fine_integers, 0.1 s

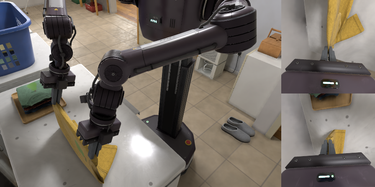R 577 -215 154, 36 -11 -93, -89 26 -37, 3. L 660 71 153, 36 -11 -93, -89 27 -37, 4. Base. Camera 837 362 665, -62 -42 -66, -56 83 0
57666,-21488,15422,-17281,23028,-4505,349,66012,7095,15331,-17184,23112,-4431,372,0,0,0

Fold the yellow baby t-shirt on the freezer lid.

57511,-21500,15116,-17221,22953,-4609,0,65816,7153,15038,-17123,23039,-4535,0,-3,0,-1
